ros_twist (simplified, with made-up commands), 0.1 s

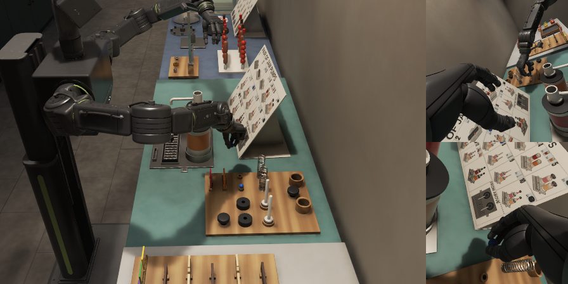R 543 -61 117, 0 0 -100, 66 75 0, 9, tips 13 28 105, 21 48 105, 5 50 106, -9 36 47, -18 35 43. L 477 297 335, 0 -39 -92, -51 79 -34, 54, tips 13 -6 105, 20 -73 105, 6 -73 105, -8 -34 55, -18 -33 50. Base. Camera 475 -1217 957, 0 81 -58, 100 -1 -1

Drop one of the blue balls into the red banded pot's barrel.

right_twist: {linear: {x: -0.097, y: 0.174, z: 0.119}, angular: {x: -0.01, y: -0.01, z: 0.19}}
right_gripper: {position: 0.000}
right_thumb: {thumb_x: 0.000, thumb_y: 0.000, thumb_z: 0.000}
right_index: {index_x: 0.000, index_y: 0.000, index_z: 0.000}
right_middle: {middle_x: 0.000, middle_y: 0.000, middle_z: 0.000}
right_ring: {ring_x: 0.000, ring_y: 0.000, ring_z: 0.000}
right_little: {little_x: -0.003, little_y: -0.001, little_z: -0.011}
left_twist: {linear: {x: 0.000, y: 0.004, z: -0.001}, angular: {x: 0.00, y: 0.00, z: 0.00}}
left_gripper: {position: 0.054}
left_thumb: {thumb_x: 0.000, thumb_y: 0.000, thumb_z: 0.000}
left_index: {index_x: 0.000, index_y: 0.000, index_z: 0.000}
left_middle: {middle_x: 0.000, middle_y: 0.000, middle_z: 0.000}
left_ring: {ring_x: 0.000, ring_y: 0.000, ring_z: 0.000}
left_little: {little_x: 0.000, little_y: 0.000, little_z: 0.000}
cmd_vel: {linear: {x: 0.000, y: 0.000}, angular: {z: 0.00}}
